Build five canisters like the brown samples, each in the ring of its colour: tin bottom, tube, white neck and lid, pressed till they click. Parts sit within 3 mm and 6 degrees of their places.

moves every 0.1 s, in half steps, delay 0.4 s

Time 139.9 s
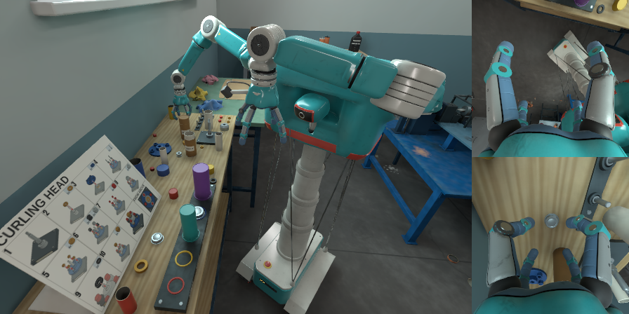C535 R429649562500600500568500427066t500460623i540500623m500540623r460500623e476539560 L516578393500600501423500564126t500573623i573500623m500427623r427500623e581539363

hold
hold
R502498500
hold
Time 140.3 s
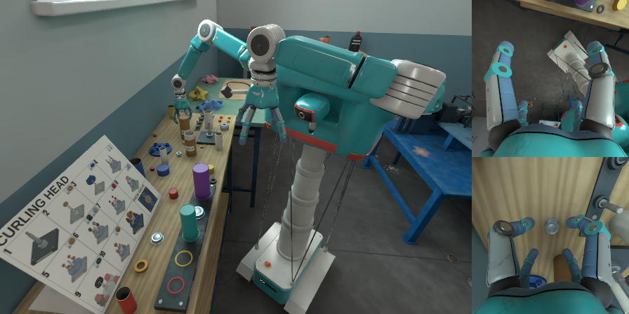C535 R429653562500600500568500426066t500460623i540500623m500540623r460500623e473542558 L516578393500600501423500564126t500573623i573500623m500427623r427500623e581539363

hold
R502500500t500508500i492500500m500492500r508500500
R502506500t500502500i497500500m500497500r503500500
R504518501t500505499i492500499m500491499r508500499
R506528501t500505500i495500500m500495500r505500500
R506532501t500504500m500495500
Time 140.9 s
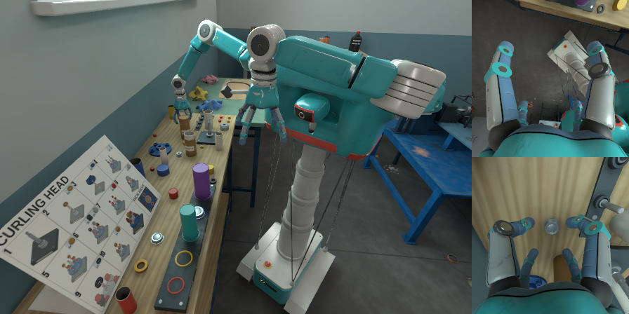C535 R429653562500600500568500426066t500461623i539500623m500540623r460500623e473543558 L516578393501600501423500564126t500573623i573500623m500427623r427500623e581539363

R502526502t500504500i496500500m500496500r504500500
R500518502t500501500i498500500m500498500r502500500
R500510500t500505499i493500498m500493498r507500498
R502504500t500501500i499500500m500499500r501500500
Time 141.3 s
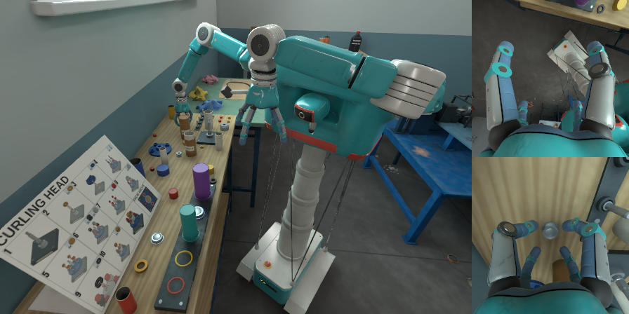C535 R430657562500600500568500426053t500466623i533500623m500532623r467500623e471545557 L516578393500600501423500564126t500573623i573500623m500427623r427500623e581539363

Rt500504500i494500499m500494499r506500499
Rt500500501i501500501m500502501r499500501
Rt500502499i497500499m500497499r504500499
Rt500503500i498500501m500498501r502500501
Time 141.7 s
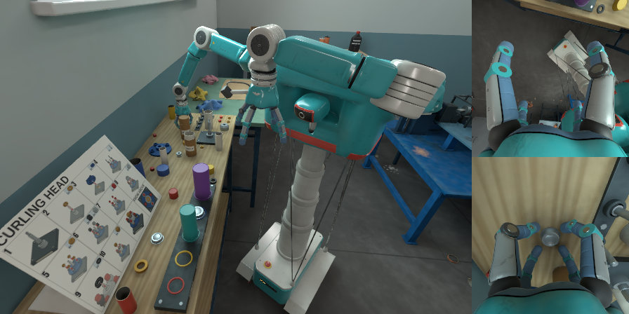C535 R430662562500600500568500426042t500471622i527500622m500527622r472500622e468548555 L516578393501600501423500564126t500573623i573500623m500427623r427500623e581539363

Rt500511501i490500501m500490501r510500501
Rt500510501i490500501m500490501r510500501
Rt500506500i494500500m500494500r506500500
Rt500503498i494500497m500494497r506500497
R500498500t500506496i490500494m500489494r511500494
Ri490500495
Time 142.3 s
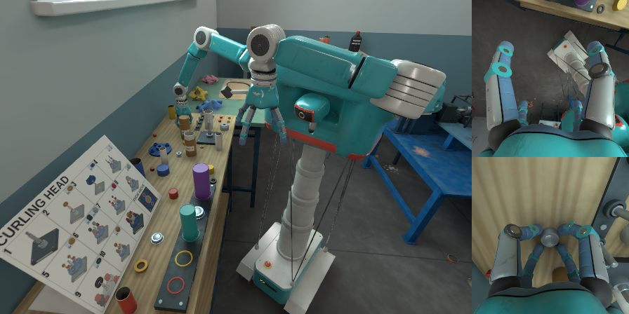C535 R430662562500600500568500426033t500476623i523500623m500523623r477500623e468548555 L516578393501600501423500564126t500573623i573500623m500427623r427500623e581539363

Rm500491496r509500496
hold
hold
R502482500
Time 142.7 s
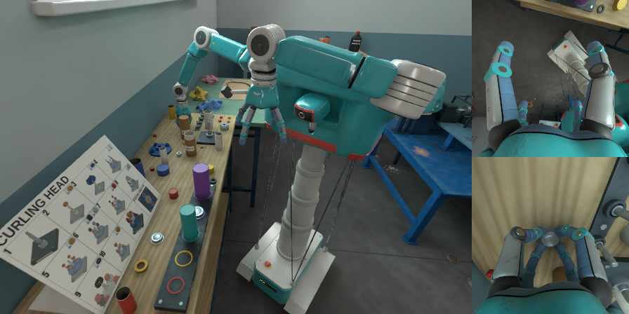C535 R430662562500600500568500426025t500481623i519500623m500519623r481500623e468548555 L516578393501600501423500564126t500573623i573500623m500427623r427500623e581539363

R502466500
R502446500
R502432496500498500500
R503416490500496500500
R504404484498496500500e553454527
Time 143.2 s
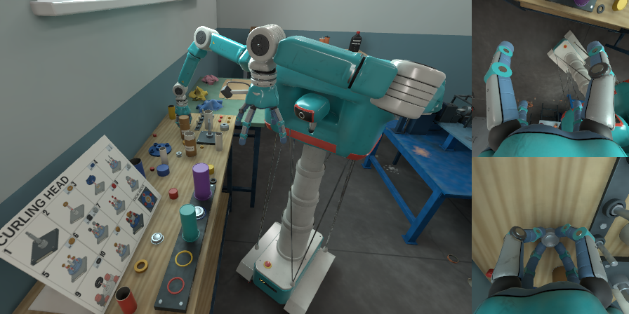C535 R430661562500600500568500426024t500481623i519500623m500519623r481500623e469547556 L516578393501600501423500564126t500573623i573500623m500427623r427500623e581539363

R506402472498492500500e555458525
R507410459500488500500
R510426439500482500500
R514444423500478498500
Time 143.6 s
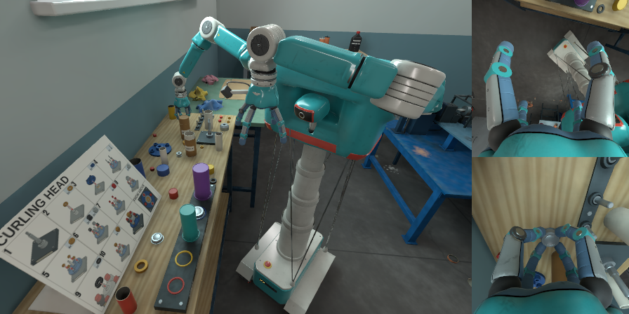C535 R430647561500600500569501427024t500481623i519500623m500519623r481500623e476538560 L516578393501600501423500564126t500573623i573500623m500427623r427500623e581539363

R515468411500474498500
R516488403500472500500
R515498401498472500500
R515498401498472500500
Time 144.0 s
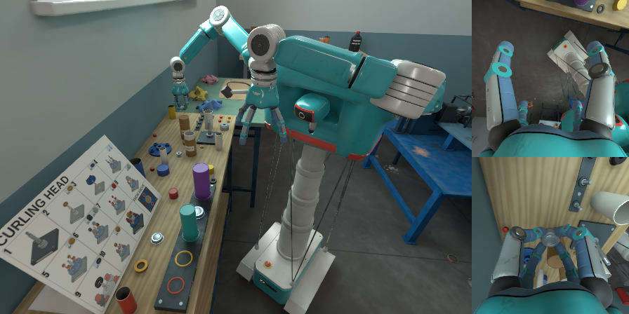C535 R431629552499600500575501434024t500481623i519500623m500519623r481500623e487530563 L516578393501600501423500564126t500573623i573500623m500427623r427500623e581539363

R517496399498470500500
R517496401500470500500
R517498401500472500500
R517498401500472500500
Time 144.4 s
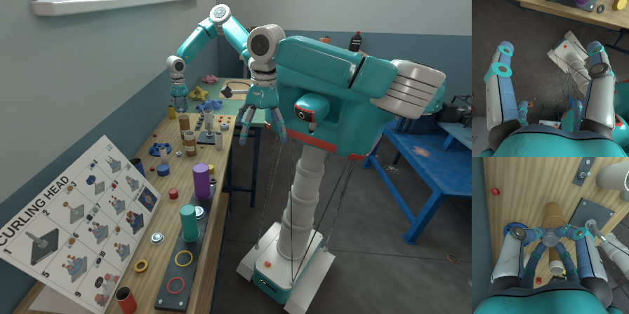C535 R434625531500600500587500450024t500481623i519500623m500519623r481500623e485530562 L516578393501600501423500564126t500573623i573500623m500427623r427500623e581539363

R517496401498472500500
R514496403498472500500
R513498411500474500500
R512498423500478502500
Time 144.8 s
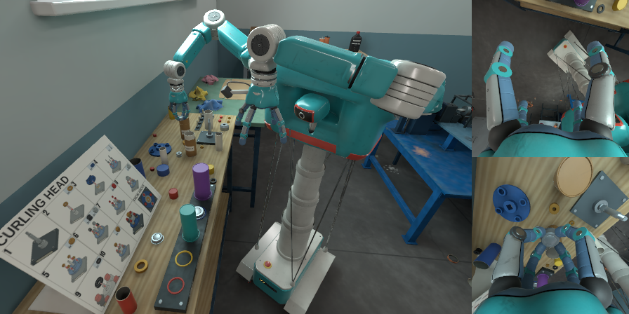C535 R437625509500600500595500470024t500481623i519500623m500519623r481500623e477535558 L516578393500600501423500564126t500573623i573500623m500427623r427500623e581539363

R509496443500484502500
R509496463500488500500
R504496482
R502498496
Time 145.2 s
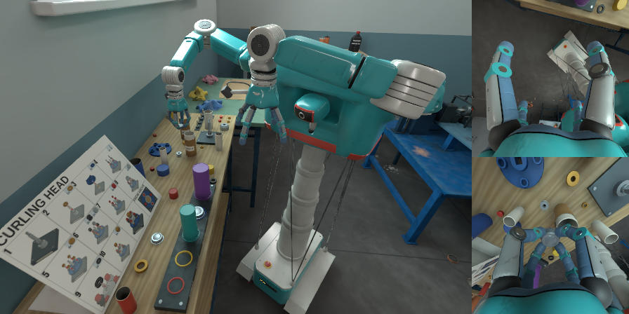C535 R440625488500600500600500491024t500481623i519500623m500519623r481500623e466544550 L516578393500600501423500564126t500573623i573500623m500427623r427500623e581539363

Rt500505498i491499496r510499496
hold
hold
hold
